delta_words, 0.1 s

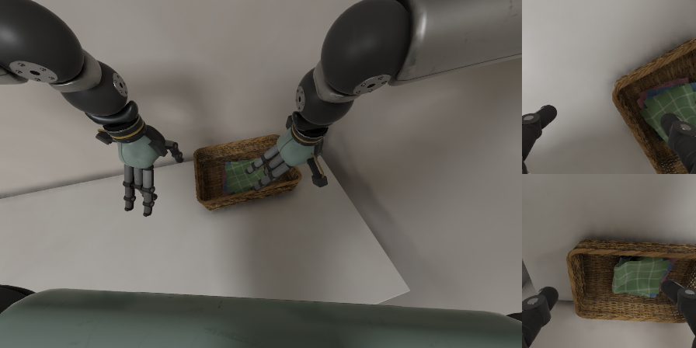R 75 357 300, -5 96 26, -92 5 -38, 99, tips 0 -59 145, 23 103 129, 0 58 147, -23 103 129. L -240 368 281, 2 100 7, 30 -7 95, 100, tips 0 59 145, 23 -101 130, 0 -58 147, -23 -99 132. Base. Camera 613, 0 79 61, 100 0 0

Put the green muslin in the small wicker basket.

done
